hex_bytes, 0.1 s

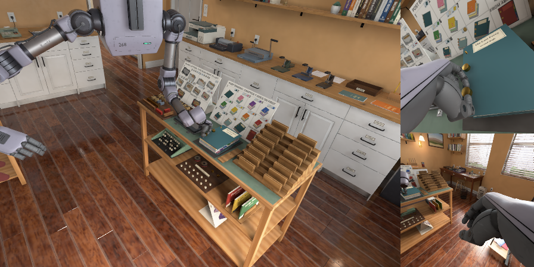R -528 559 649, 33 85 41, 90 -15 -41, 14, tips 15 32 125, 22 62 125, 5 61 126, -11 40 66, -27 37 60. L 102 818 1182, 0 100 0, -47 0 -88, 6, tips 16 -31 107, 22 -62 108, 5 -44 70, -11 -40 61, -27 -38 56. Base. Camera 867, 5 56 82, 100 -8 0

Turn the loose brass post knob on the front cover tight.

800800800800800800DAD800800800800800800800800800800800800800800800800800800800800800FFF80080080080D80A7F88007FE7EB7FF8007E88008007F2800800800
